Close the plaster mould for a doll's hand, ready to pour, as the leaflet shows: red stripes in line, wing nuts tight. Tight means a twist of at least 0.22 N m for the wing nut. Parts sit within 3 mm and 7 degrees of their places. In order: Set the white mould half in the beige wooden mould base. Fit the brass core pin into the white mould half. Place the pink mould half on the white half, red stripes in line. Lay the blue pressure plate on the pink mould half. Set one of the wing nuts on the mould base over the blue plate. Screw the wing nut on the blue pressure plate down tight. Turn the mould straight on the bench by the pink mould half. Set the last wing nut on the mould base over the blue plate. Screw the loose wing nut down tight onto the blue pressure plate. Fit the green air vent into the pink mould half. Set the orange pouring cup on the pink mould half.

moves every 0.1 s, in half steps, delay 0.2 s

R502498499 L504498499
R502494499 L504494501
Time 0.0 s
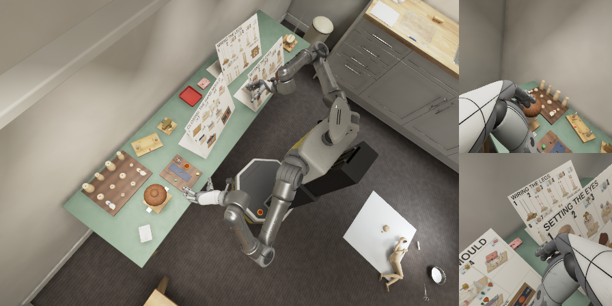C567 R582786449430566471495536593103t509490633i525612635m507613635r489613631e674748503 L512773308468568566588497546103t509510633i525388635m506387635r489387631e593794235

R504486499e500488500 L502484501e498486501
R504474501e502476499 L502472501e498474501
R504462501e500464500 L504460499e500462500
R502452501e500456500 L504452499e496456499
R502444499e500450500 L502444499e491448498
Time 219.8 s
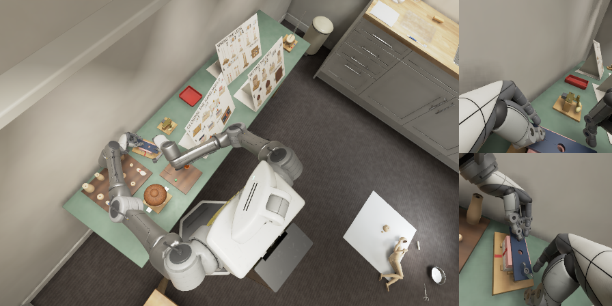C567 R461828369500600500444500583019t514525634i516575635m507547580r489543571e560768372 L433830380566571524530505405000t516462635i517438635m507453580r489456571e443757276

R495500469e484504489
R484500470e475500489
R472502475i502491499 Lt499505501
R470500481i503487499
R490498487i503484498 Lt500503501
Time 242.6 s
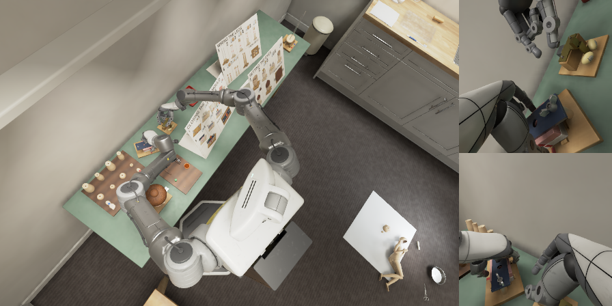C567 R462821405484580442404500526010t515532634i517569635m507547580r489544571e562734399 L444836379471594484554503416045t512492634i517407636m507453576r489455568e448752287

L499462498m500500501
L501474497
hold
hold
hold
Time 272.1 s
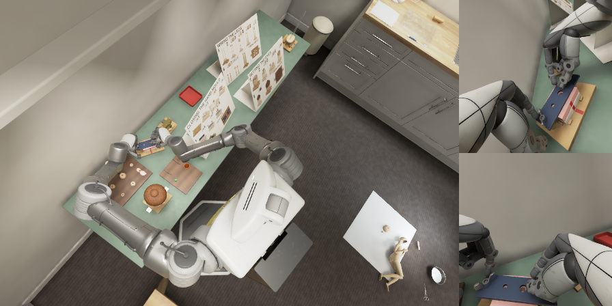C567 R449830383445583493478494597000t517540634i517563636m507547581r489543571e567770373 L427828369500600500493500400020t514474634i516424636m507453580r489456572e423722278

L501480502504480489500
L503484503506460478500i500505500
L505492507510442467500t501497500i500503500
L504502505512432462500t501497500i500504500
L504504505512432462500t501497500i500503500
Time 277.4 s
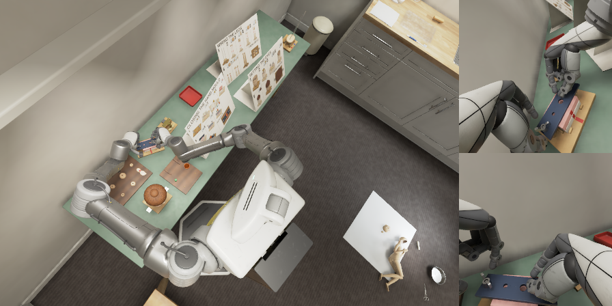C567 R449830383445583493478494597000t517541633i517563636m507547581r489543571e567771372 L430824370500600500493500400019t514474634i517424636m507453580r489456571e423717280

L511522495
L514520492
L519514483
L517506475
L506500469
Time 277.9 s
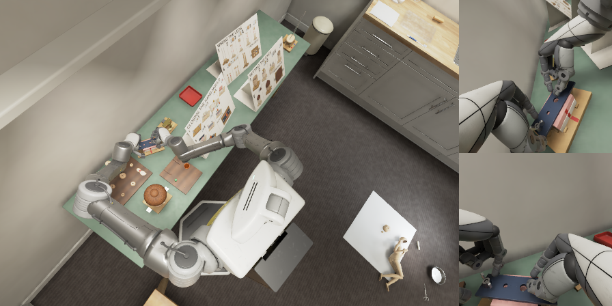C567 R449830383445583493478494597000t517541633i517563636m507547581r489543571e567771372 L432827370500600500493500400019t514474634i517424636m507453580r489456571e423720279

L496500467
Rt496479504 L483502472i500504500
L474502481i500506499
L488500492i500507499
L508498503i500507499
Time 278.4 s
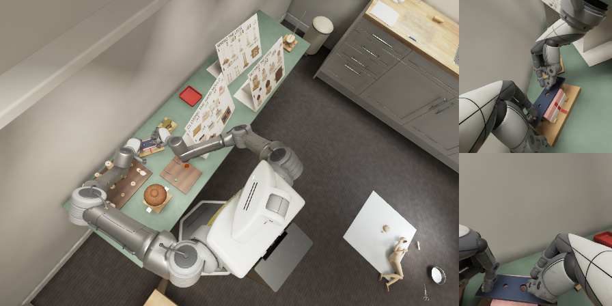C567 R449830383445583493478494597000t517541633i517563636m507547581r489543571e567771372 L434828363500600500493500400021t514474634i516420636m507453580r489456571e420720273

L514498507
R503526497 Li499500500
Li500498500
hold
L498500501t500498500i500501500
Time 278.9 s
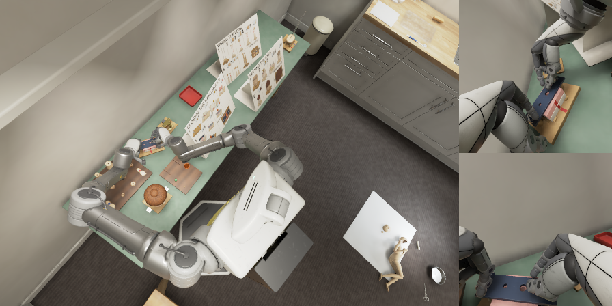C567 R449830383445583493478494597000t517541634i517563636m507547581r489543571e567770373 L433828362500600500493500400018t514474634i516426635m507453580r489456571e420720273

L496492506502490495500t501495500i500504500
L494482511505478487500t501495500
Rt496478504 L490486517507460477500t501495500i500504500
L485494524510442467500t501496500i500504500
R503526497t496478503 L484502529510434463500t500500499i499500500
L482504528512432462500t500496499i500505499m500500499r500500499
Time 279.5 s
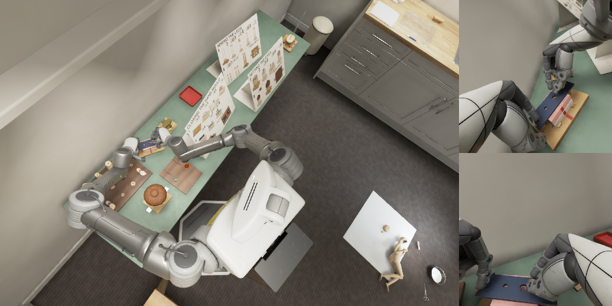C567 R449830383445583493478494597000t517541634i517563636m507547581r489543571e567770373 L432825365508600503508503400012t515469634i517429635m507453580r489456571e419721271

R503526497 L487514521509448470500t500500501i500501500m499500500r500500501
R503524497 L490524513505468482500t499500500r500500501
Rt496478503 L498522510501496497500t500495499i501505499m500500499r500500499
L501512506497520508500t500499500i499500500m500500501r500500499
L503504507493552523500t500494499i500504499m500500499
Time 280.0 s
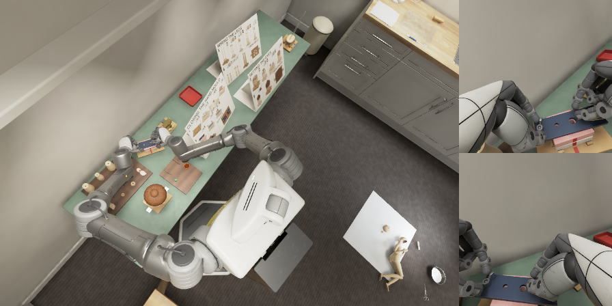C567 R449830383445583493478494597000t517541634i517563636m507547581r489543571e567770373 L430827371530593519552500415007t516467634i517432635m507453580r489456571e422734265

L506500508489580535500t501490498i501508498m500500497r500500497
L507498506491596543500t501489497i502510497
L508496503497602547500t500492498i501507498m500500497r500500497
L508496499507602545500t500495499i501504499m500500497r500500497e516506521
L508498494515602544500t499496499i500502500m500500497r500500497
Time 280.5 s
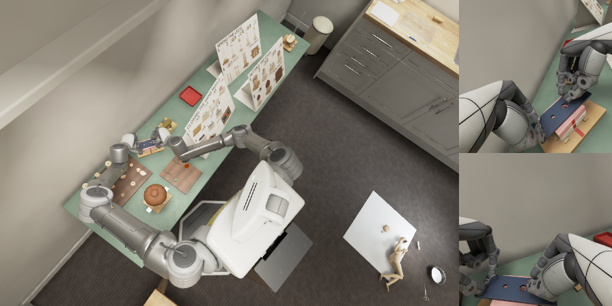C567 R449830383445583493478494597000t517540634i517563636m507547581r489543571e567770373 L430829372514599503506502400002t516463634i517436634m507453577r489456568e425726278

L505500491522602540500t500497499i500501500m500500497r500500497
L502502490526598534500t499498499i500501500r500499498
L499502494520568520500t499499500i500501500r500499500
Rt496479503 L499500498508530508500m500500502r500500502
Lt500499500r500500503
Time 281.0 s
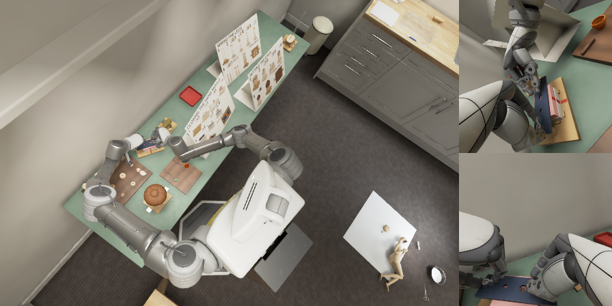C567 R449830383445583493478494597000t517540634i517563636m507547581r489543571e567770373 L431829372483596520426501433004t516464634i516433635m507453573r489456564e426731277

Lm500500503r500500503
L501500502500506500500m500500503
L499500498506534504500r500500502
L497500497511562506500t500501500i501503499m500500502
R503524497 L497500497509552505500t500499500i501504499
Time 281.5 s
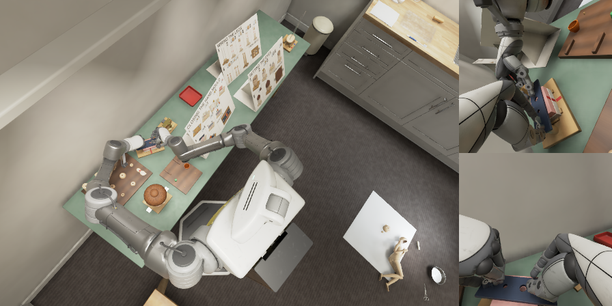C567 R449830383445583493478494597000t517541634i517563636m507547581r489543571e567770372 L431829371483595526417501444005t516464634i516431636m507453576r489456567e427733277

L500500500503524503500r500501501
L501500502501508502500m500500501
hold
hold
L502498505490460498500
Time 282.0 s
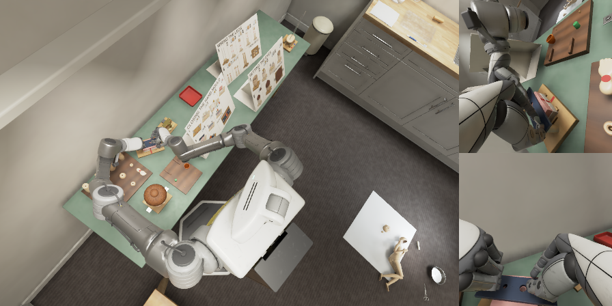C567 R449830383445583493478494597000t517540634i517563636m507547581r489543571e567770372 L430829371490593536404501471006t516463634i516428636m507453578r489457569e431737280

L507496510482426495500t500501500i501506499r500500501
L503488507487440495500t499503500i500503499m500500501
L502482504495476498500t499504500i499499500m500500502r500500502
L500476500i500498500
L502476499
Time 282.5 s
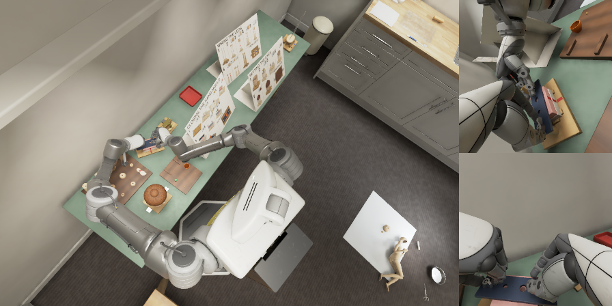C567 R449830383445583493478494597000t517540634i517563636m507547581r489543571e567770372 L431829372483596523420500440005t516465634i517433635m507453579r489457570e427732277

L499480498t500501500i500499500
L499486498
Rt497480503
L500498500
hold
